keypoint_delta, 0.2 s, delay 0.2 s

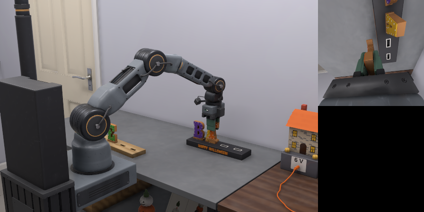R 225 549 1659, -1 100 1, 67 0 74, 16. Base. Camera 679, 0 26 96, 100 2 0

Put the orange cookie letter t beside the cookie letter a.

R551513530514500511493499488 B500500500
